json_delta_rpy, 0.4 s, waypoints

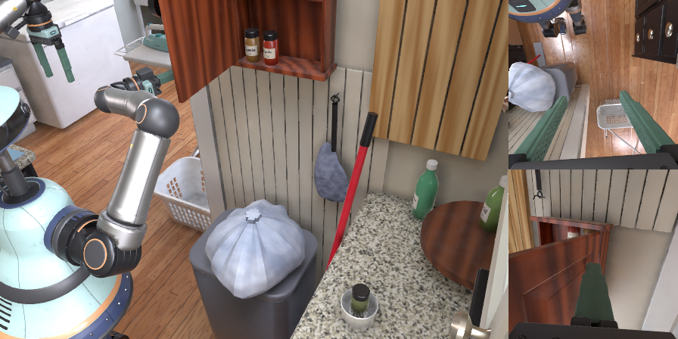R 545 -95 1376, 90 -42 4, 42 91 1, 0. L 382 232 1376, 0 0 -100, 0 100 0, 80. Camera -316 -841 1876, 67 43 -61, 49 -87 -7

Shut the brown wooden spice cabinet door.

{"right": {"position": {"x": 0.1, "y": -14.1, "z": 0.0}, "rotation": {"roll": -0.1, "pitch": -0.1, "yaw": 0.0}}, "left": {"position": {"x": 0.0, "y": 0.0, "z": -0.3}}}
